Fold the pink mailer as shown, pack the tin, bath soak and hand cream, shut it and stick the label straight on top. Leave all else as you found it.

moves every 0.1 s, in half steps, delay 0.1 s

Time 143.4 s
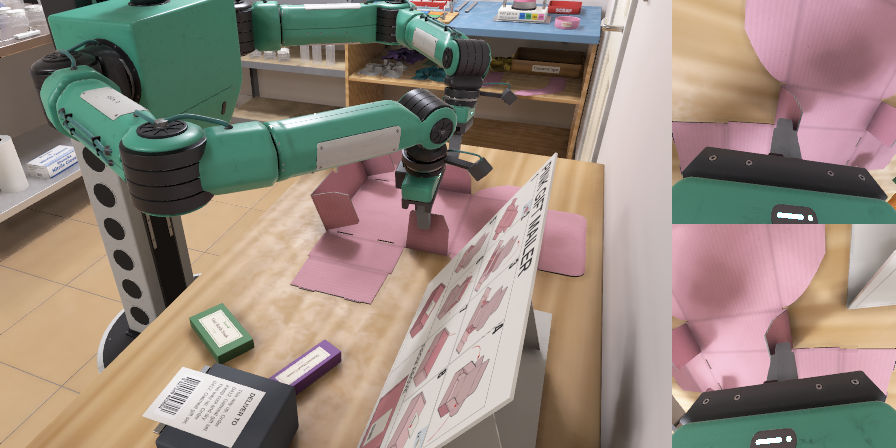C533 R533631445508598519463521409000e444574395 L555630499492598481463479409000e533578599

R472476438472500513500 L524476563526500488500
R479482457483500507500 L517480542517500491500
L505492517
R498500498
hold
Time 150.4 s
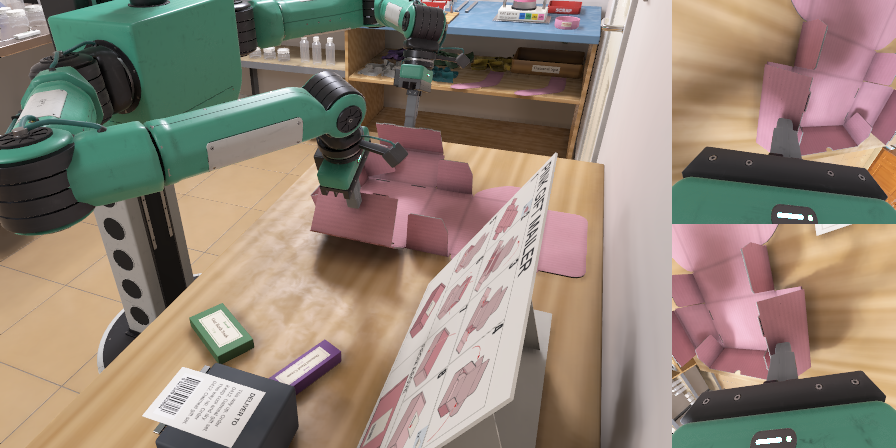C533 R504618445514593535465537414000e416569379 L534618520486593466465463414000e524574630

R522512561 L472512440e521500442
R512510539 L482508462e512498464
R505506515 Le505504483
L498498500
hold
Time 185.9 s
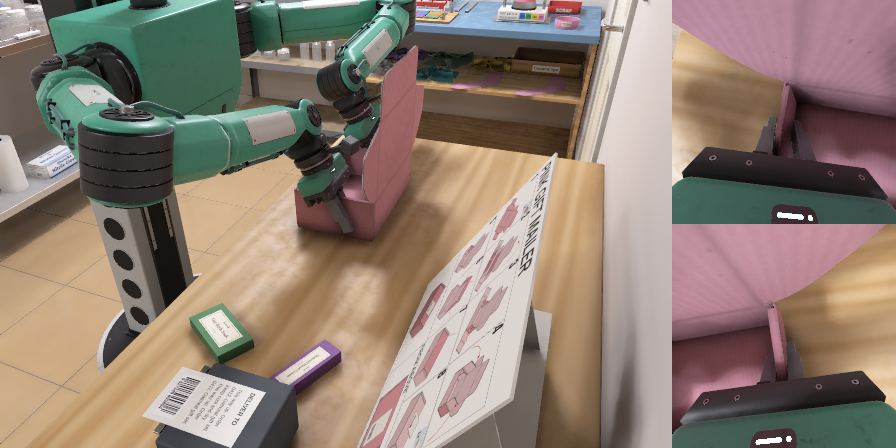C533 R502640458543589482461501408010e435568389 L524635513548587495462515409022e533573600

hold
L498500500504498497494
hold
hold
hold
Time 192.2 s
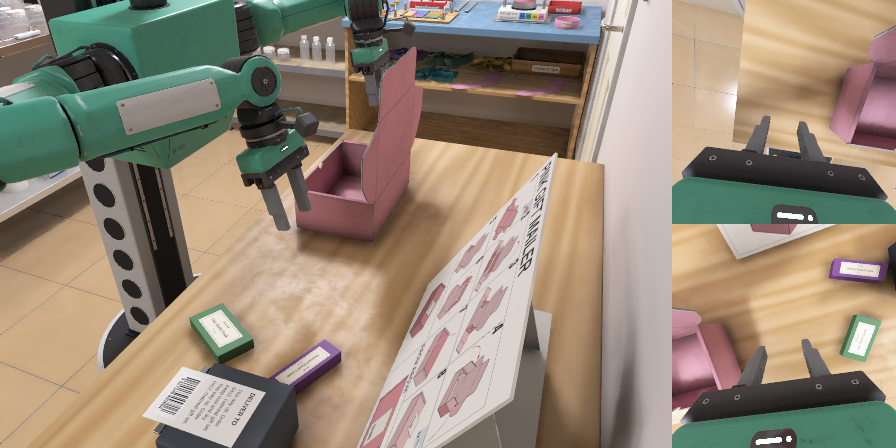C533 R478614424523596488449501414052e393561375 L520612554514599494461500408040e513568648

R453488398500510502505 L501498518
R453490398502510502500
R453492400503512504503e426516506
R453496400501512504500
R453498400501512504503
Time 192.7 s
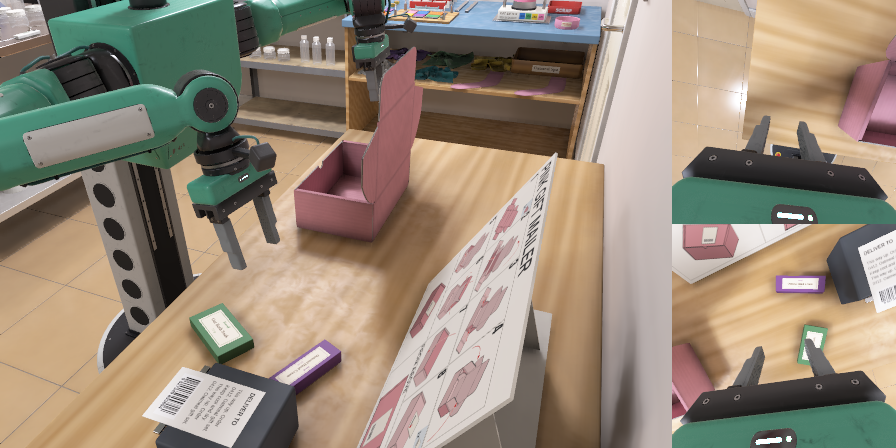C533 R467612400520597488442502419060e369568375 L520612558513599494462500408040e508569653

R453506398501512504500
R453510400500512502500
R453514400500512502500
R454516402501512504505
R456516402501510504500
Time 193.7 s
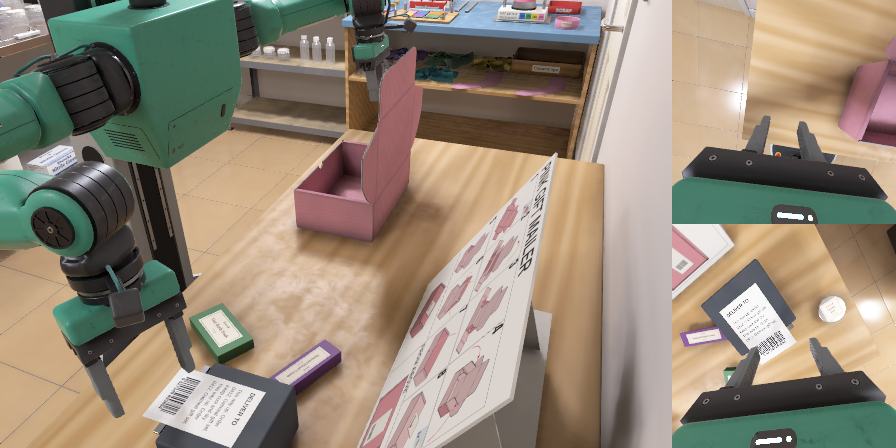C533 R443620345512599489426501433074e348576379 L520612558513599494462500408040e509569653

R454516402501512504500
R457514410500510502500
R469508436500506502500
R484504464498504502500
R496498488498502500500
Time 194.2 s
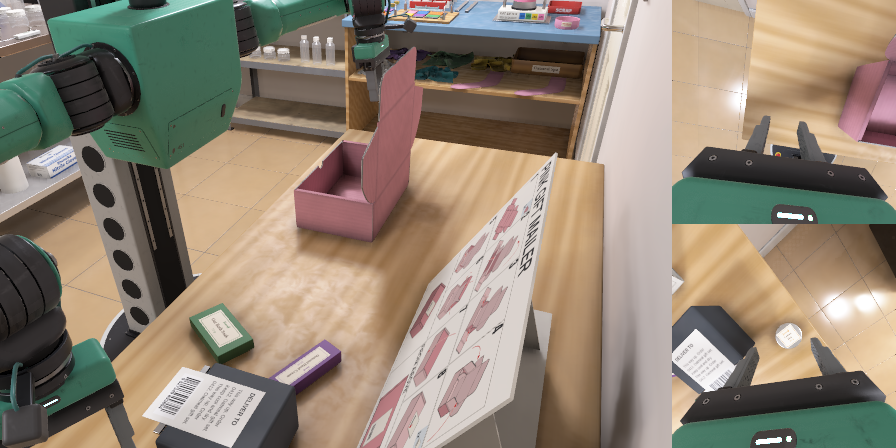C533 R433624323509599490421501439077e350576379 L520612558513599495462500408040e509569653

hold
hold
R498498502
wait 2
R501496504
L501498504
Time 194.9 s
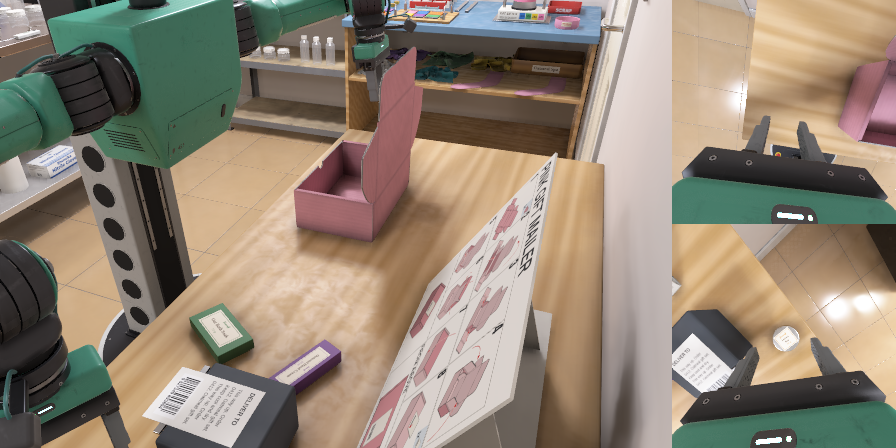C533 R433624322509599489420500440077e350576379 L520612558513599495462500408040e509569653

R501496504
hold
hold
R498496502
R495520505
R491562508
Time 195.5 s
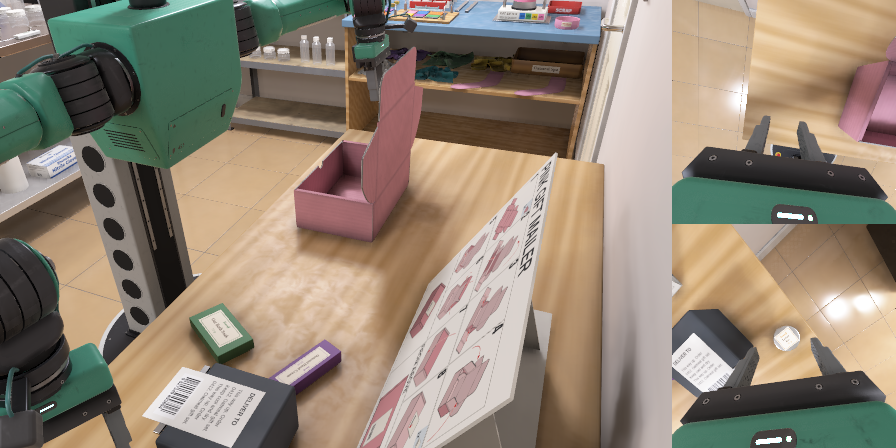C533 R433624322509599489420500440077e350576379 L520612558513599495462500408040e508569653

R489586508500500500497
R493578505500500500497
R496554503500500500495
R498532502
R500514502
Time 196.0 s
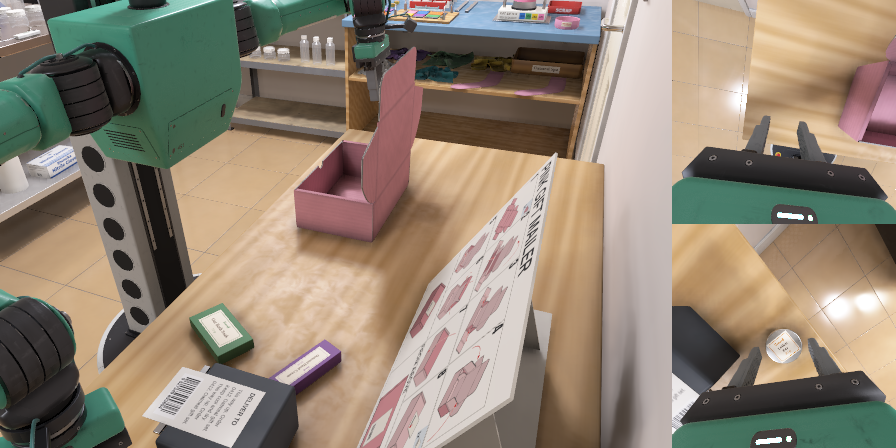C533 R431641323508599489420500440069e349578379 L520612558513599495462500408040e508569653

R500504502
hold
hold
R498496502500500500488
hold
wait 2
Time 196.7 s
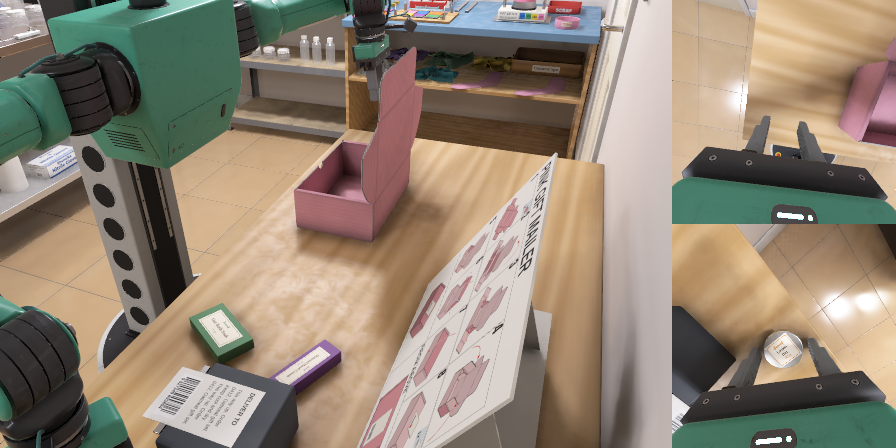C533 R431643323508599489420500440069e349578379 L520612558513599495462500408040e508569653

hold
hold
hold
hold
R500496502500500500497
hold
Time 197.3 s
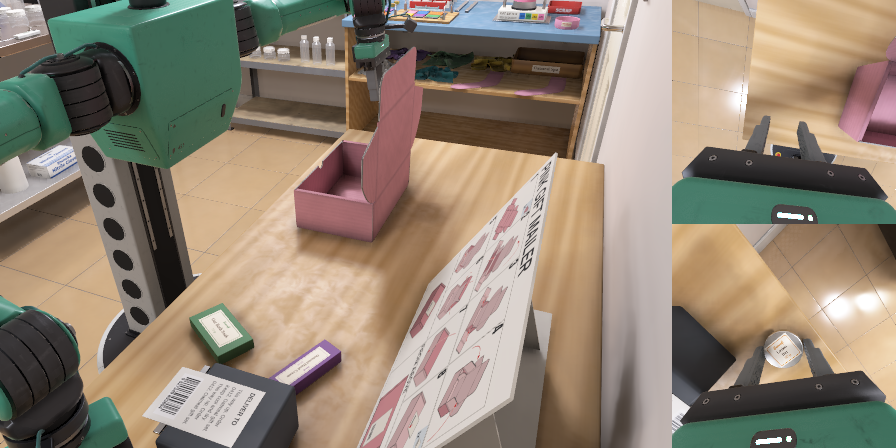C533 R431643323508599489420500440057e349578379 L520612558513599495462500408040e508569653

R500498502500500500497
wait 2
R498496502
R498472502498498500500
R498430502498494498500
R501396506500492498500
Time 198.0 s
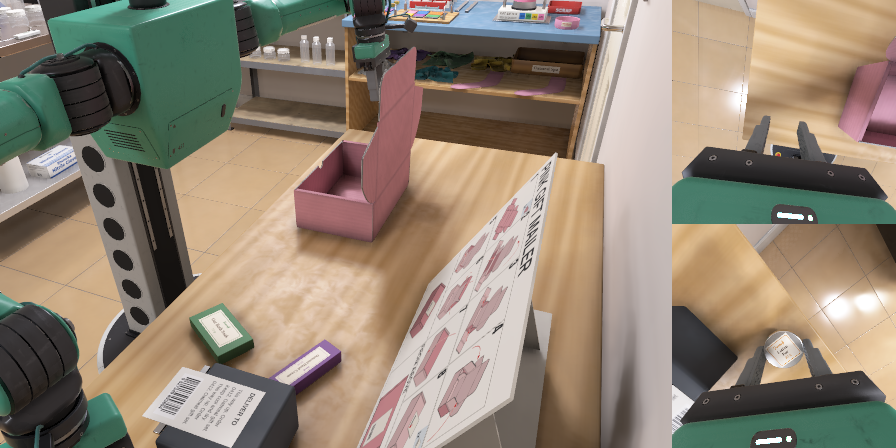C533 R431640323508599489421500439055e349578379 L520612558513599495462500408040e508569653

R502386510500492500500
R511396529500492502500
R521414555500492500500
R531442580500492500500
R536470596500492500500
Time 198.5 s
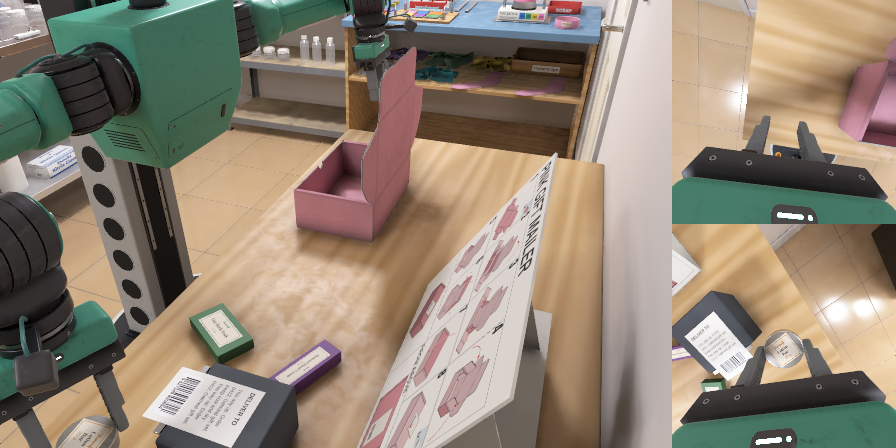C533 R434615331510599489426500433055e348576379 L520612558513599495462500408040e508569653

R541490603500492500500
R542498607500492500500
R542500607502492500500
R540500607502492500500
R542500607502492500500
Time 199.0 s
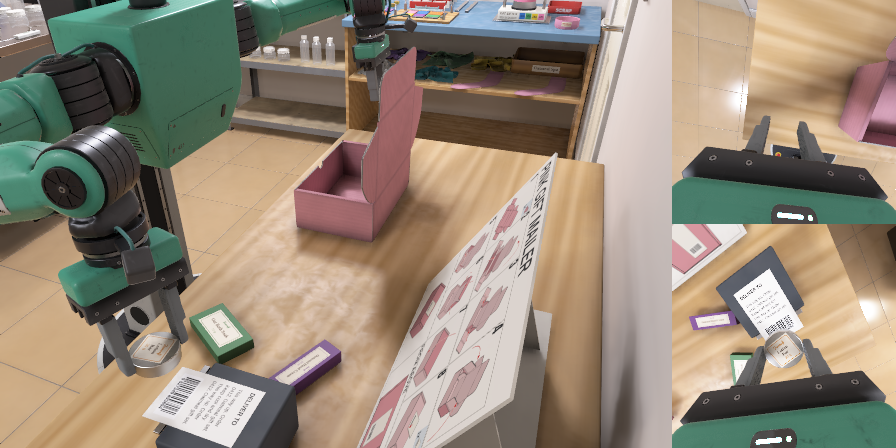C533 R445613357510599490430500428055e349576379 L520612558513599495462500408040e508569653

R541500605500492500500e533488489 Le500500498
R541500605500492500500e539484490
R539498605502492500500
R539500605502492500500
R539500605502492500500
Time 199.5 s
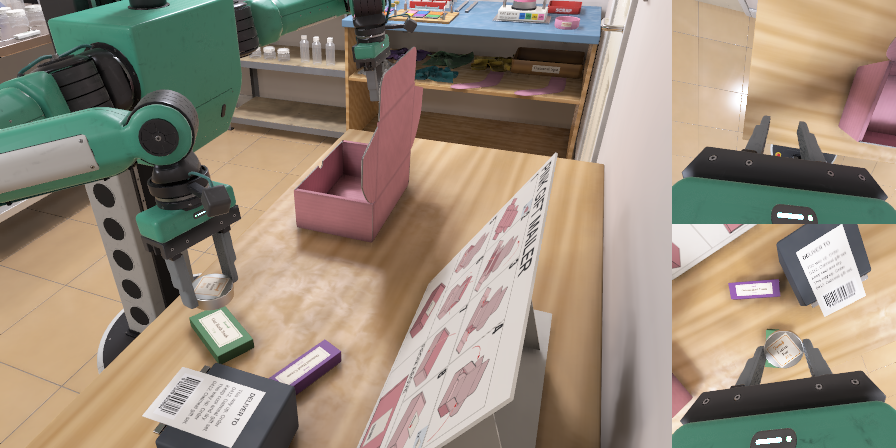C533 R455613384511599491436500423055e357573376 L520612558513599495462500408040e508569653

R539500603500492500500
R539500603500492500500
R541500605502492500500e584478492
R541500605502492500500e588474496
R539498605502490500500
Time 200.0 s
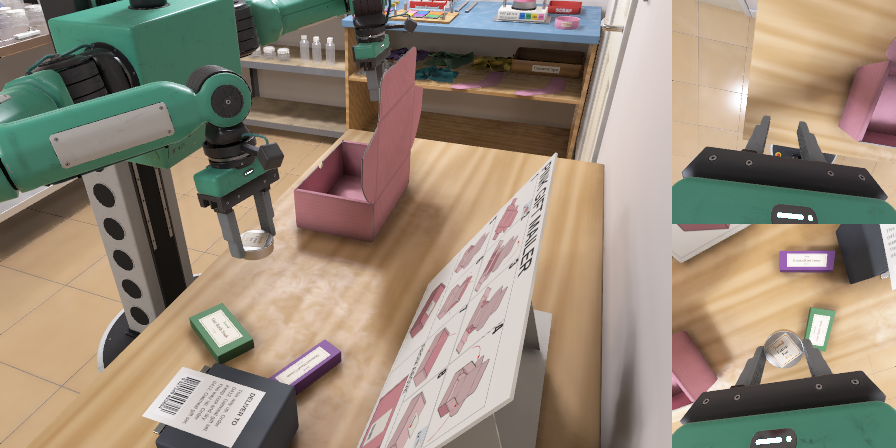C533 R466614411511599492441500419055e375570374 L520612558513599495462500408040e508569653

R539498603500490500500
R539500603500492500500
R541500603500492500500e608476517
R539500603502492500500
R539498603502492500500
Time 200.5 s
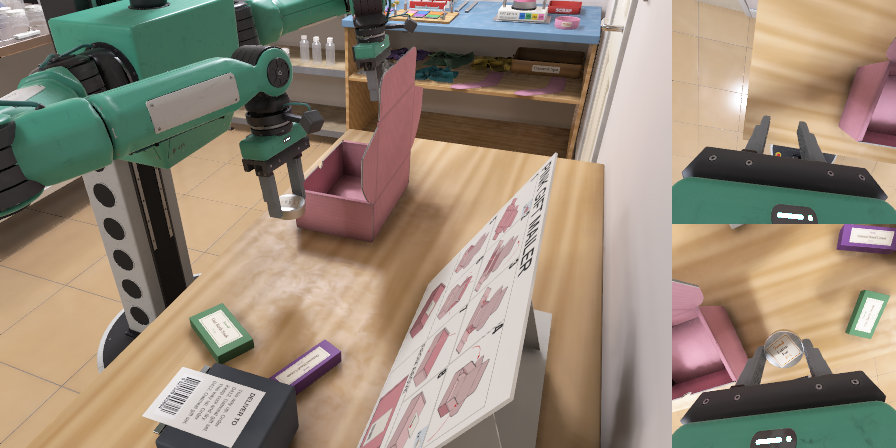C533 R476614435511599492447499415055e402564376 L520612558513599495462500408040e508569653

R539498605502492500500
R539498603500492498500
R539500603500492498500e606486552
R539500603502492500500e601484559
R539500603502492500500e598488565
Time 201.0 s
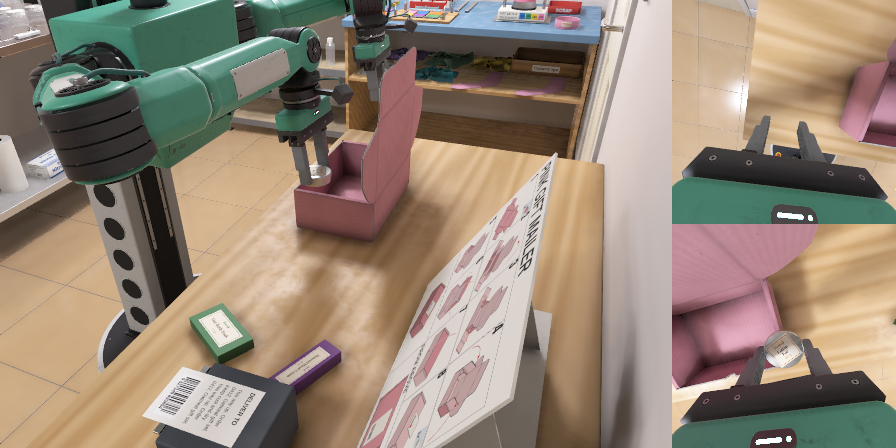C533 R487614465512599493454499411055e430560387 L521612558513599494462500408040e508569653

R539500601500492500500e592490568
R539500601500490500500
R539498601502492500500
R529498580502494498500
R513498540
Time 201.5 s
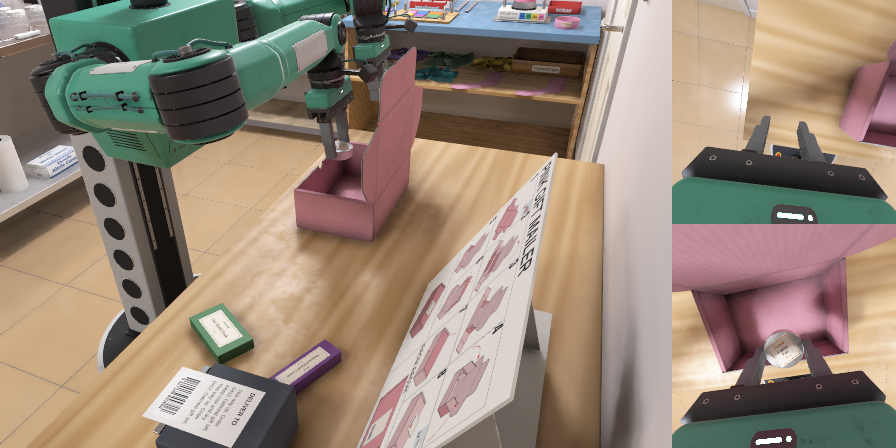C533 R498615491512599494460500408055e454557407 L521612558513599494462500408040e508569653

hold
hold
hold
hold
hold
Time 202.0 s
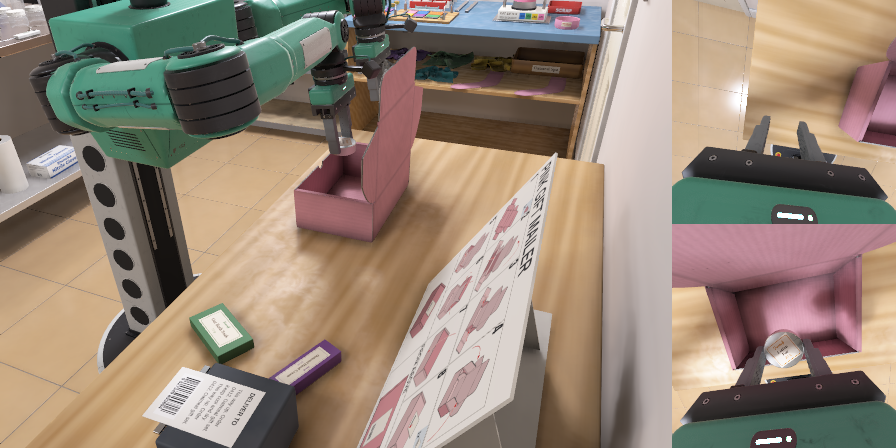C533 R499615494513599495461500408055e457557411 L520612558513599494462500408040e508569653

R497498496
hold
hold
hold
R498536498
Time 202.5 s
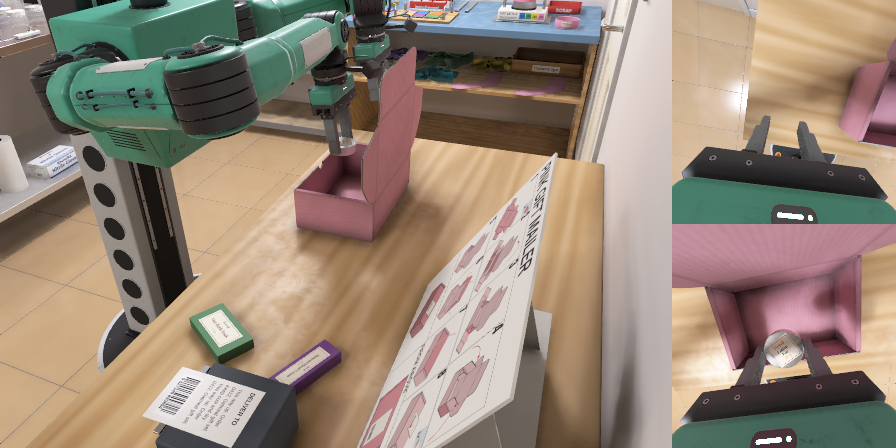C533 R499615493513599495461500408055e457557410 L521612558513599494462500408040e508569653

R500576498
R499596496
R500592498
R498576500e509540505
R496560501e507530505
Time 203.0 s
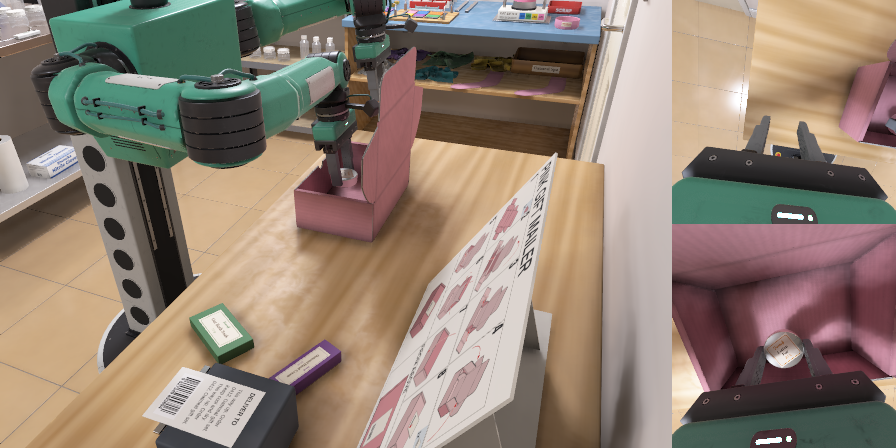C533 R499634493513599494461500408055e459567410 L521612558513599494462500408040e508569653

R496538501
R496526499500500500512
R498512498
hold
hold
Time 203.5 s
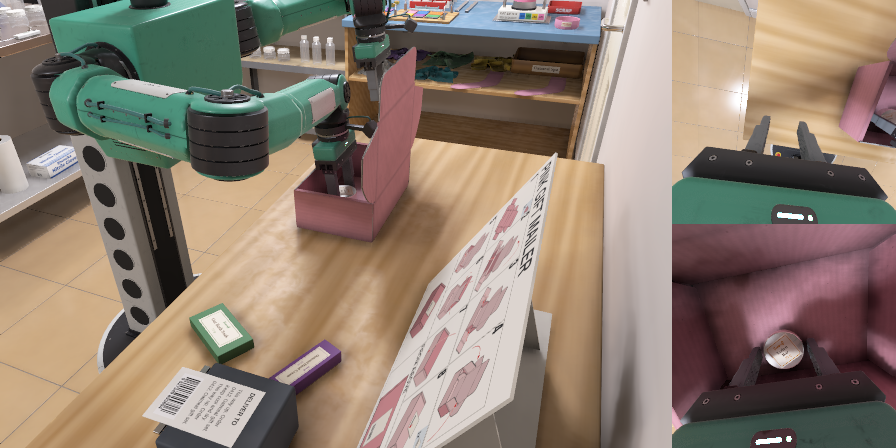C533 R499643493513599494461500408067e460572411 L521612558513599494462500408040e508569653

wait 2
R494454501500504500500
R490410500500510500503
R483386495500512500500
R477396481500514500500
R468420453500514500500
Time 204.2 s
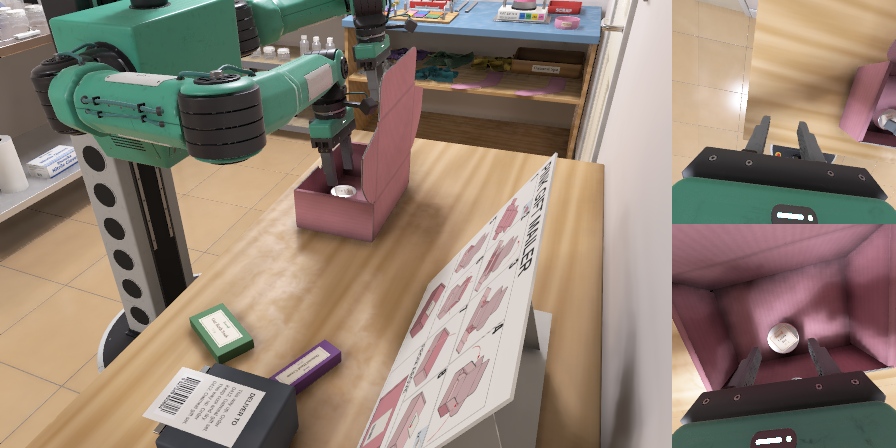C533 R497628493512599494456500410070e459564410 L521612558513599494462500408040e508569653

R460450426500512500500e434472440
R452478406500512500500
R451494400500514500500
R453506398500514502500
R453508398500514500503
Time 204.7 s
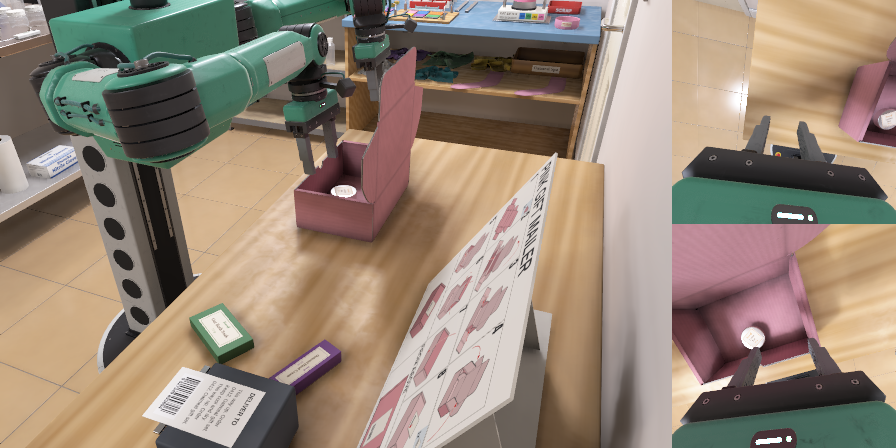C533 R488616474512599493446500416070e441558395 L520612558513599494462500408040e508569653

R453508398498512500500e397514442
R453508398498512500500e392512449
R453508398500514500500e387516455
R453508400500514500500
R453506400500512500500
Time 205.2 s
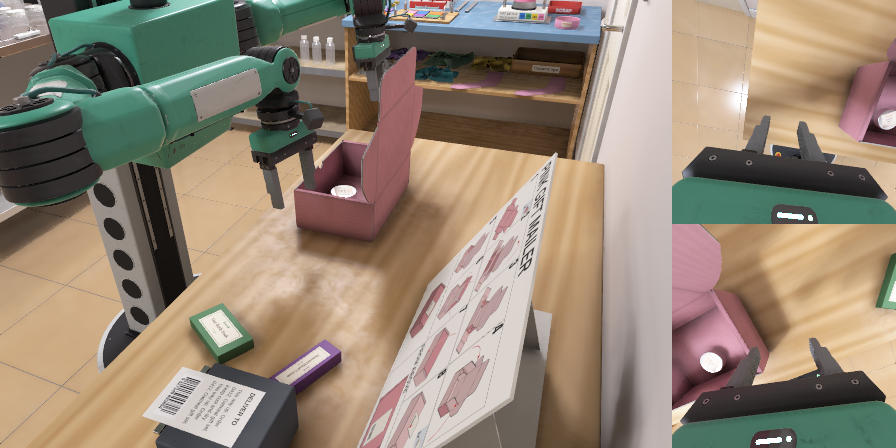C533 R477619450511599491437500422073e413563379 L520612558513599494462500408040e508569653

R455508400498512500503
R455508398498514500500
R453506400498514500500
R453506400500514500500
R453506398500512500500
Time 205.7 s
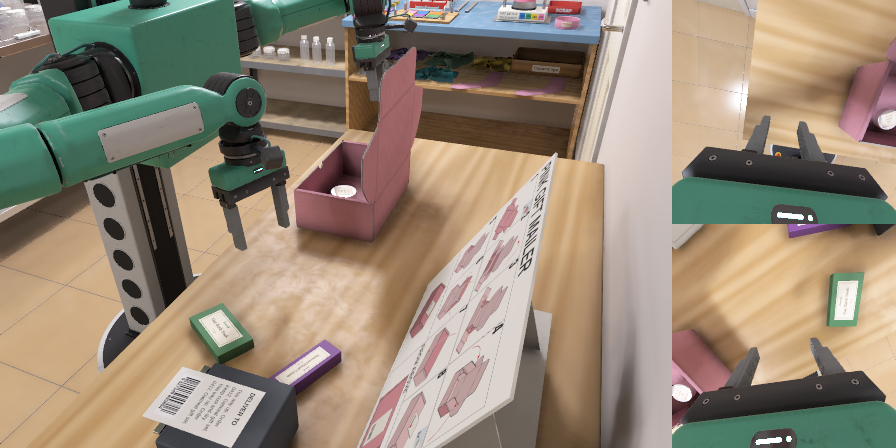C533 R465621422510599490428500431076e383569374 L520612558513599494462500408040e508569653

R455508400498512500500
R456508404498514500500
R465504423498510500500
R475502445500508500500
R486500474
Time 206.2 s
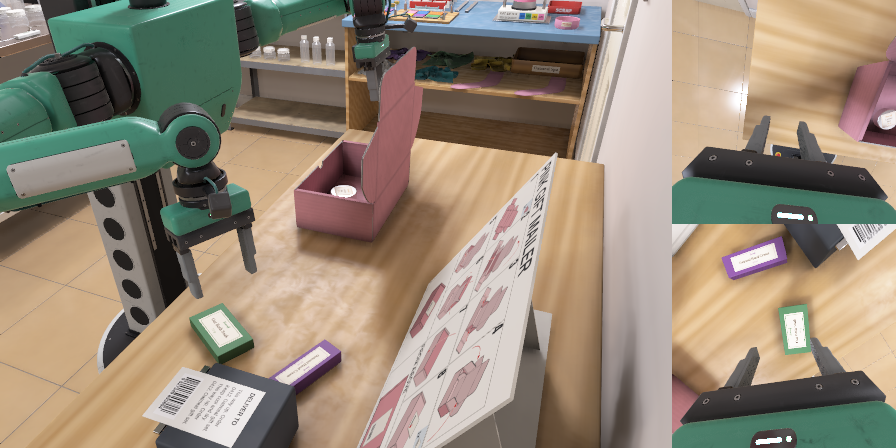C533 R454623398509599489421500439076e360574376 L520612558513599494462500408040e508569653

hold
hold
R500498502
hold
hold
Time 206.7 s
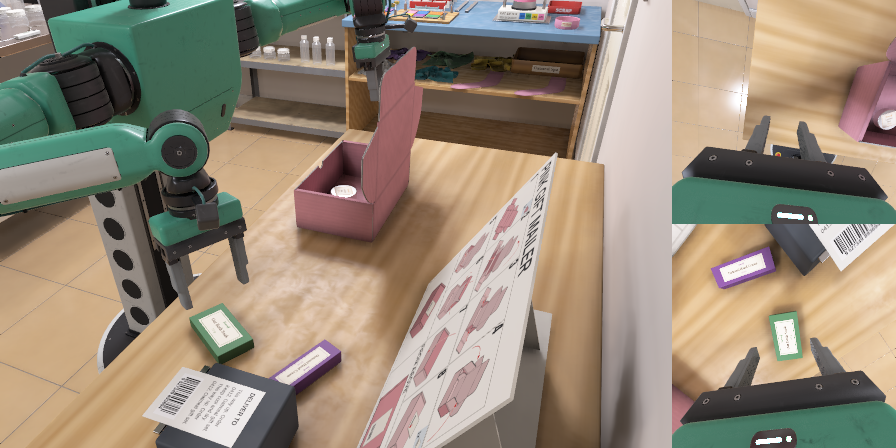C533 R452624393508599489419500441076e358575376 L520612558513599494462500408040e508569653

hold
R501498504
hold
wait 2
R492542503500502500500
R489584506500504500500
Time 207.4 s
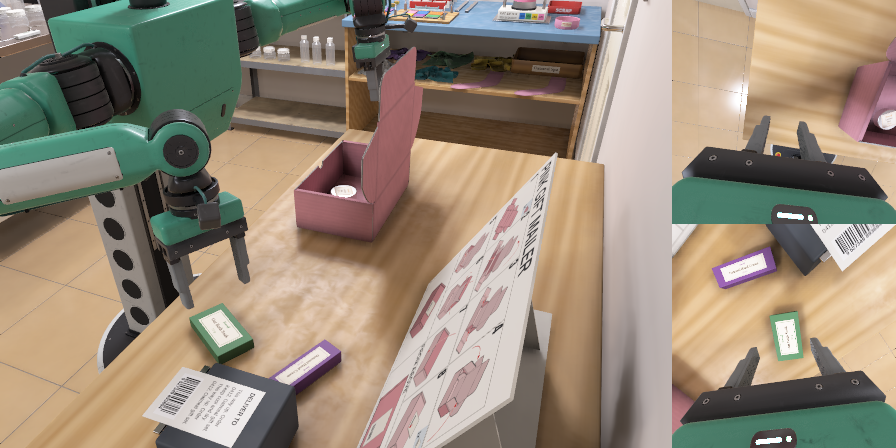C533 R452624393508599489419500441076e358575376 L520612558513599494462500408040e508569653

R491590506
R496566503500500500493e506502499 Le501500496
R498540502
R500524502
R498512502
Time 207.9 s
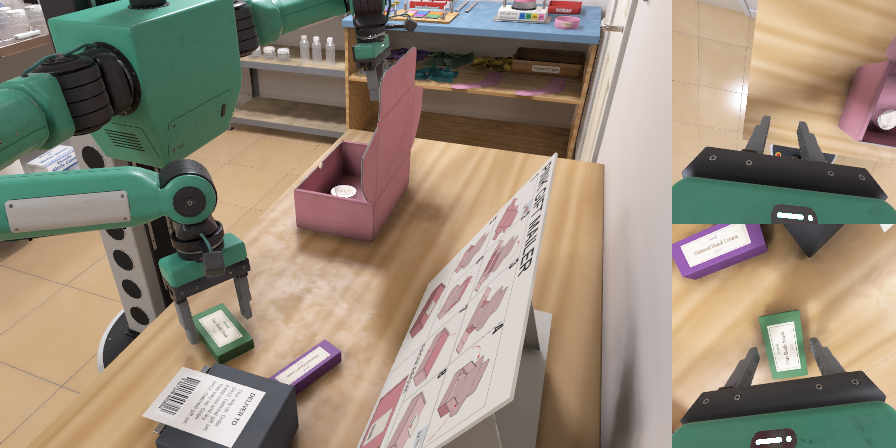C533 R451641394508599489419500442076e358577376 L520612558513599495462500408040e509569653

hold
hold
R498496500500500500488
hold
hold
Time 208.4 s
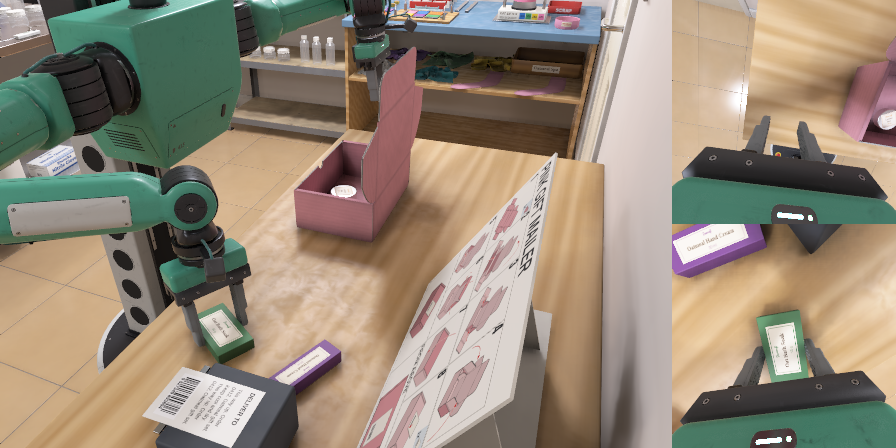C533 R451643394508599489419500442057e358577376 L520612558513599494462500408040e508569653

hold
R500498502498500498497
hold
R498498502500500500500
R498498500500500500497
hold
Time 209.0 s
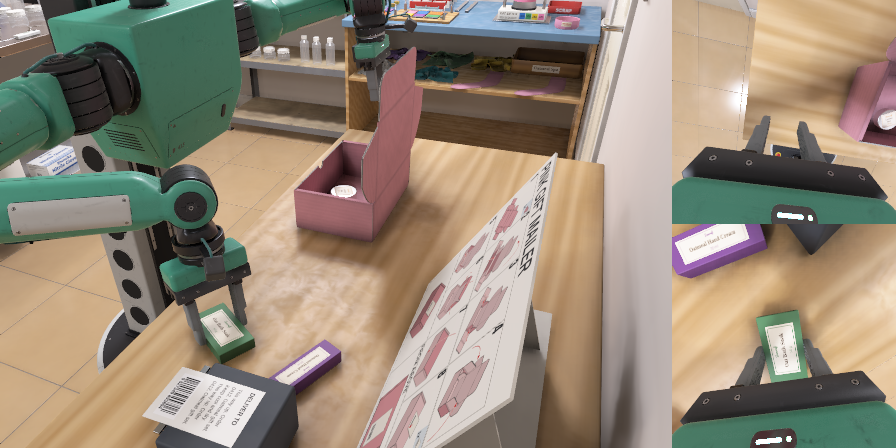C533 R451643394508599489419500442055e358577376 L520612558513599494462500408040e508569653

hold
R498474502500498500500
R498432502500492500500
R501398504500486500500
R504388510500484500500
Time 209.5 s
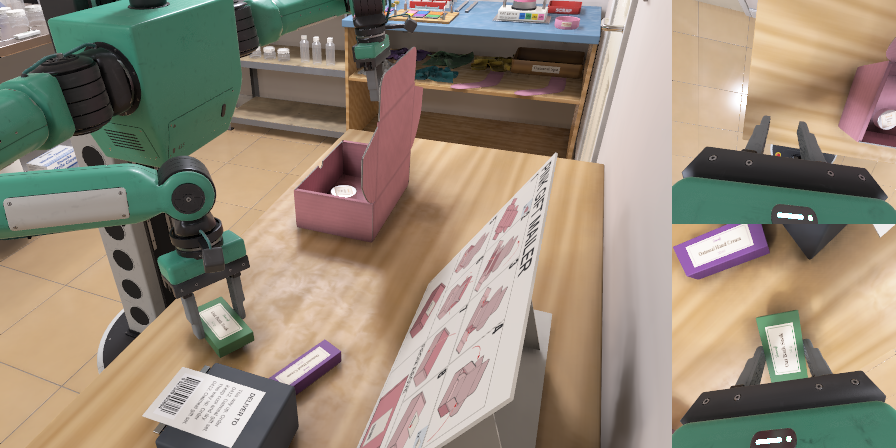C533 R451637394508599489420500440055e357576376 L520612558513599495462500408040e508569653

R514398526500486500500
R530418550500486500500
R546446572500484500500e579466487
R555474586500484500500
R557490592500486500500
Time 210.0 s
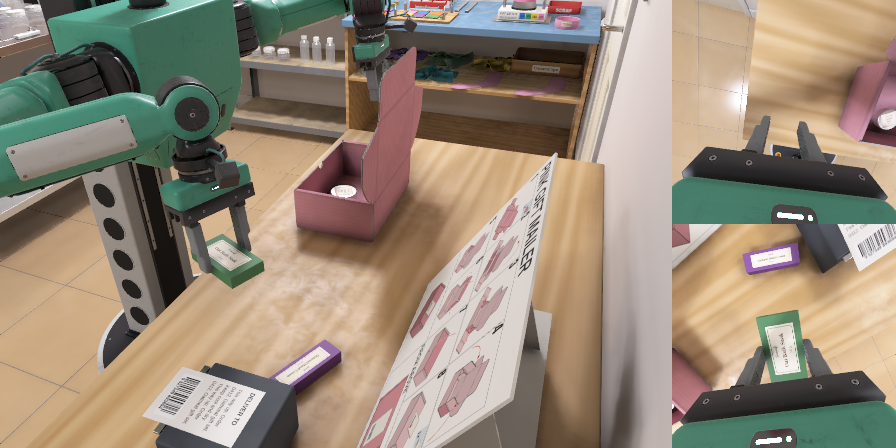C533 R457615403510599490429500430055e366571375 L520612558513599495462500408040e508569653

R558500594500486500500
R560500596500486500500
R560500596500484500500
R558500594502484500500e612478516
R558502594502484500500e613478524
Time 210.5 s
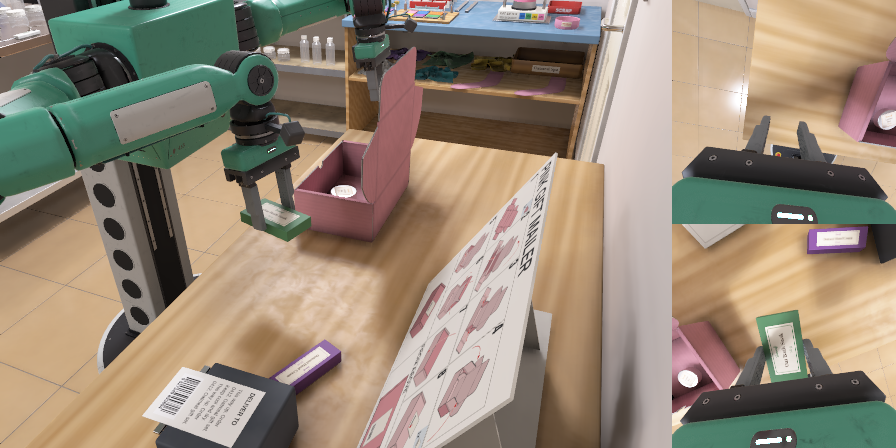C533 R471614425511599491438499422055e394565375 L520612558513599495462500408040e509569653

R558500594500486500500e614480530
R558502594500486500500e614484538
R558500594502486498500
R557500592502484498500
R557500592500484498500
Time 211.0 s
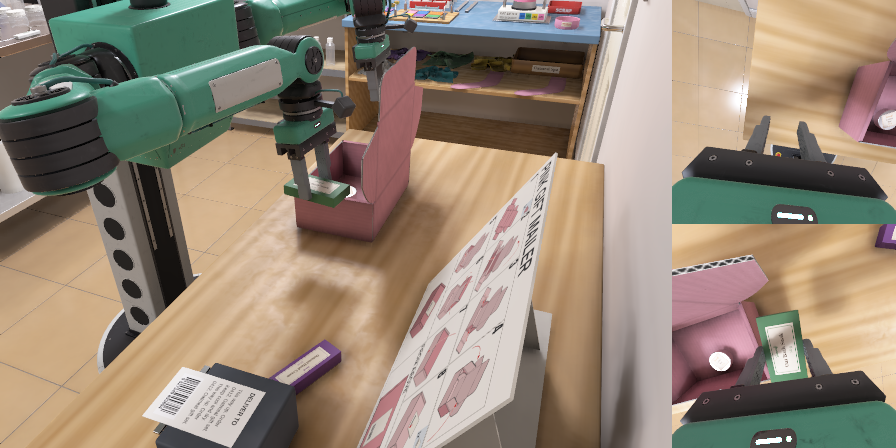C533 R487615449511599492449499414055e423560384 L521612558513599494462500408040e508569653

R558500594500484500500
R549500579502488500500
R533498553502492500500e551494540
R514498526500496498500
R501498508500498498500
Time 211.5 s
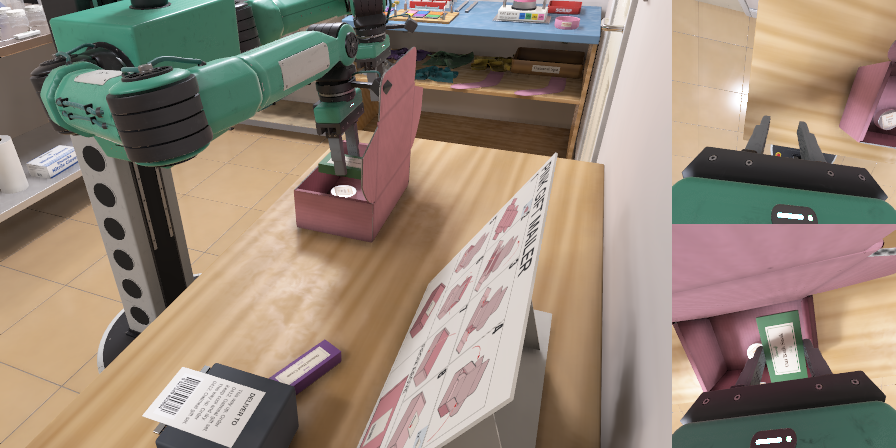C533 R502615473512599494460500408055e445559398 L521612559513599494462500408040e508569653

R498498500
hold
hold
hold
R496498499
R495498497
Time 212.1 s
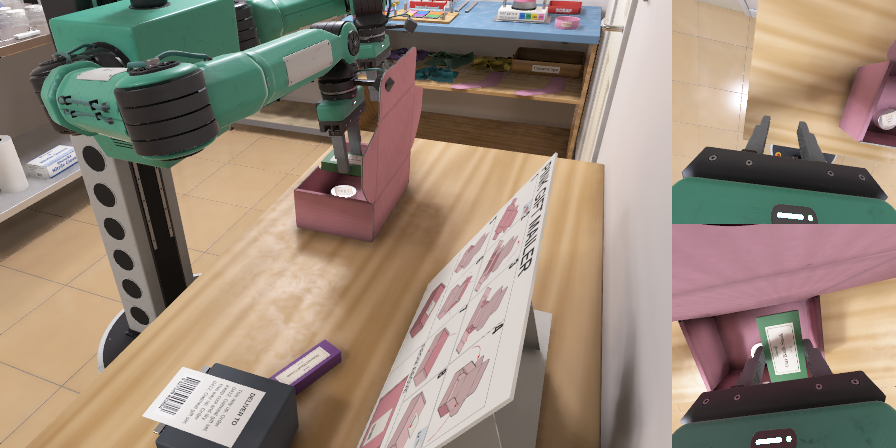C533 R502615474513599494461500408055e446558399 L521612558513599494462500408040e508569653

R495498497
hold
hold
R500536498
R502576498
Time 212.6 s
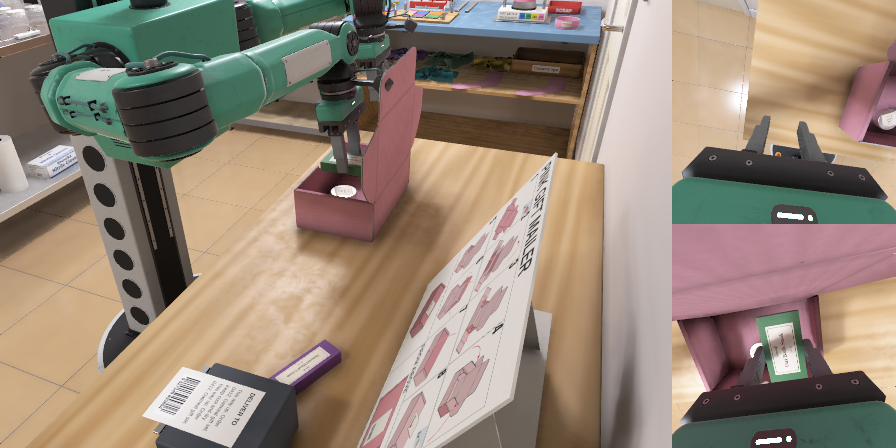C533 R502615474513599494461500408055e446558398 L521612558513599494462500408040e508569653

R500598498
R498590498
R496576499
R498556500
R498538500
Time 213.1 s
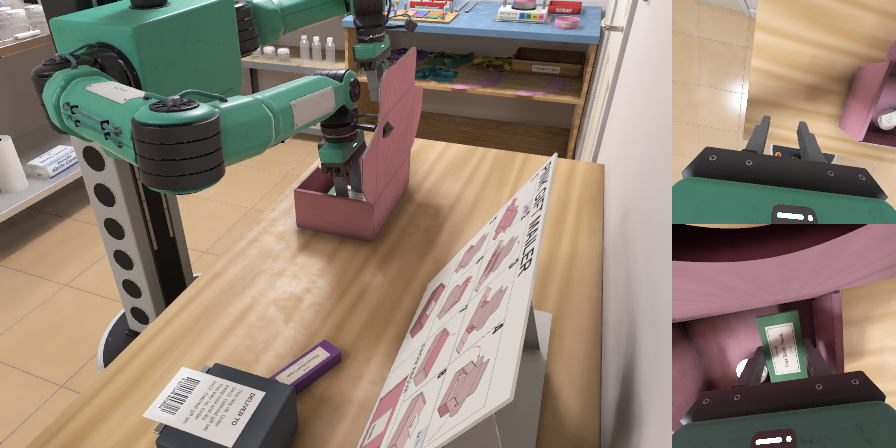C533 R502634473512599494461500408055e448570398 L521612558513599494462500408040e508569653

R498524500502500500512
R498512498
R498504498
hold
hold
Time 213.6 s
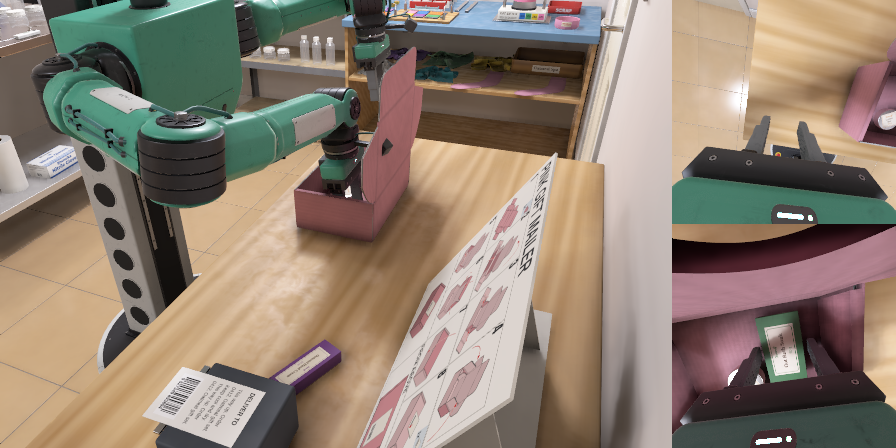C533 R502643473513599495461500408067e448574398 L521612558513599494462500408040e508569653

hold
R494460499500516500500e500476502
R490424500498532500497e501454504
R486404500498540498500e499442506
R483410497500540500500
R479414481500540500500
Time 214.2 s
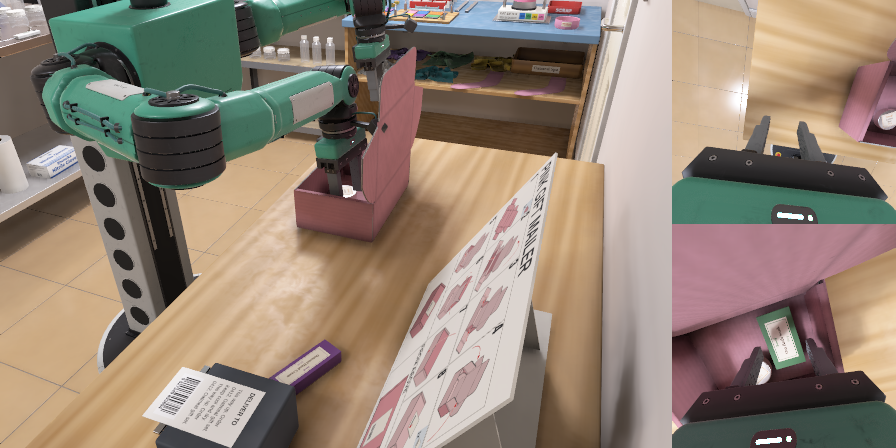C533 R501631474512599492445500416064e448566399 L520612558513599494462500408040e508569653

R474424462500542500500
R466444441500542500500
R462466425500540500500
R460482417500540502500
R460488413500540500497
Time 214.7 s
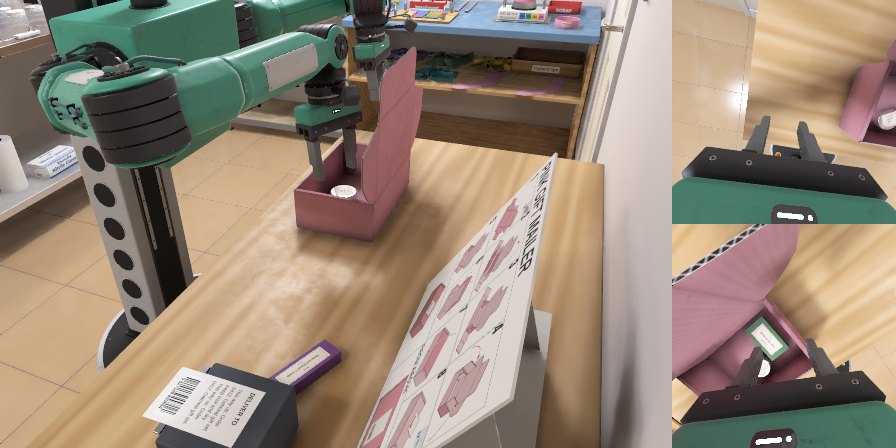C533 R494614463509599489419500442064e437558392 L521612558513599494462500408040e508569653

R462494415500540500500e425500460
R462496415500540500500
R469502412498542500500
R479508410498540500500
R490510411500540500500
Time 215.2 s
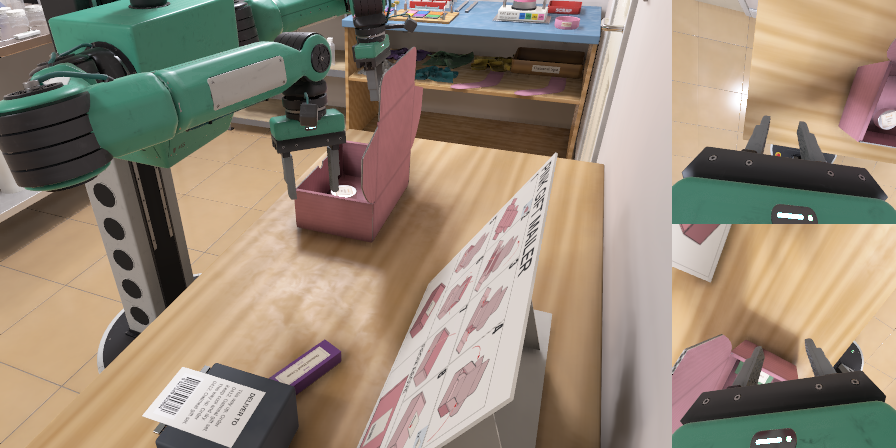C533 R485613440504599487403500475061e418559382 L520612558513599494462500408040e508569653

R493512408500540500497
R495514410500540500500e455508487
R496514412498540500500
R498512411498540500500
R497514409500540500500
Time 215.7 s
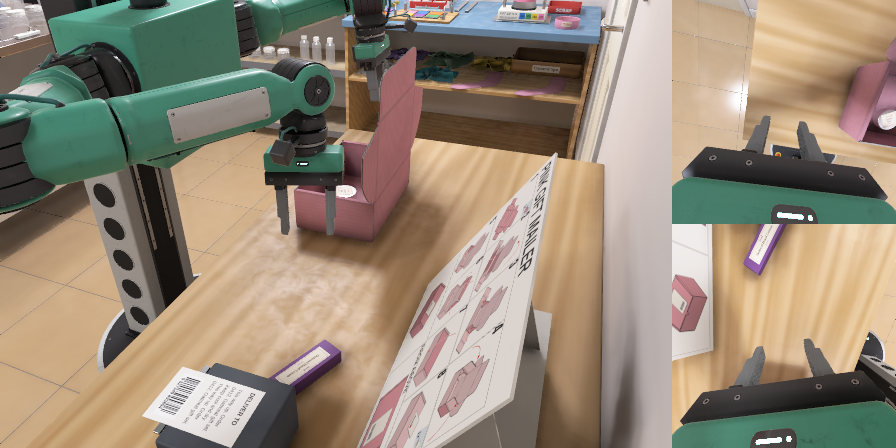C533 R484616416499599486401500511058e405562377 L520612558513599494462500408040e508569653

R497514409500540500500
R497514409500542500497
R498512411498540500500
R498512411498540500500
R498514413498540498500
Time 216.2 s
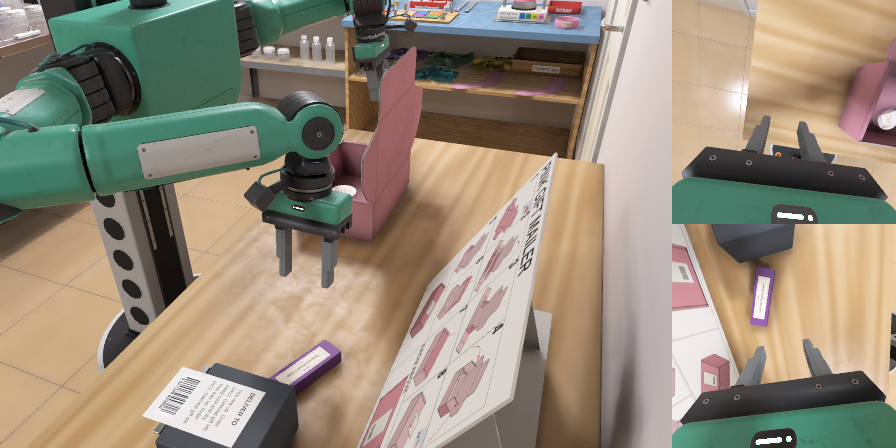C533 R484620395494599488410499543055e398566375 L520612558513599494462500408040e508569653

R498514415500538498500e494502499
R497510434500530500500
R499504454498522500500
R498502478
hold
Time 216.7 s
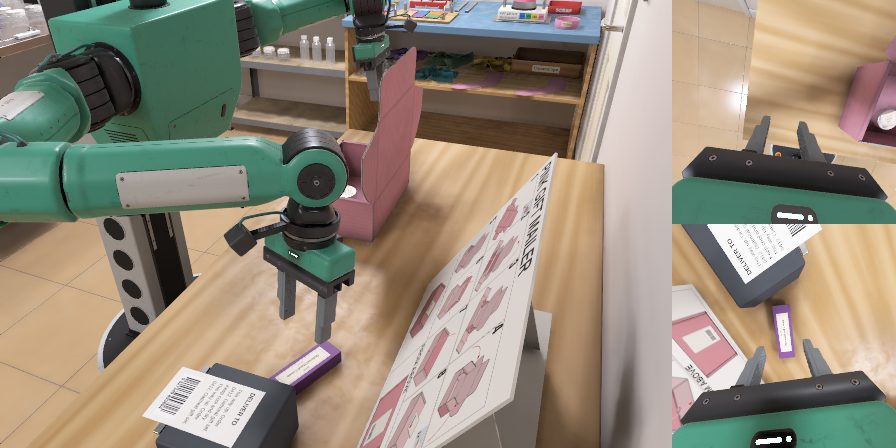C533 R484624374490599491429499571055e396567375 L520612558513599494462500408040e508569653

R498498500500500500500
hold
hold
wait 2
R498496502
R499496504
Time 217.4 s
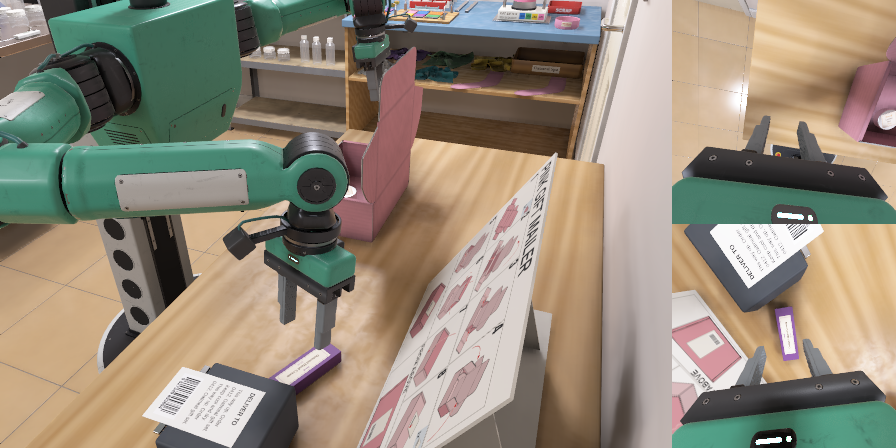C533 R484624373490599490430500571055e396567375 L520612558513599494462500408040e508569653

hold
hold
hold
R495542505500502500500
R489584508500504500497
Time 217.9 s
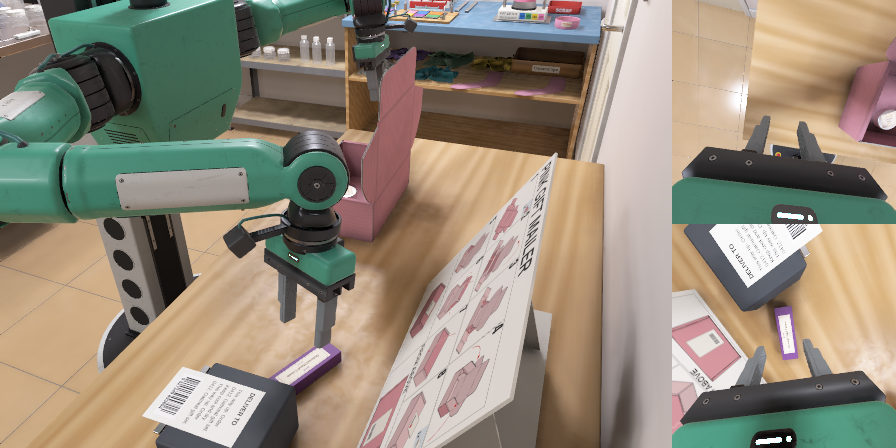C533 R484624373490599490430500571055e396567375 L520612558513599494462500408040e508569653

R489592506
R494564501500502498494
R498540502
R498526502
hold
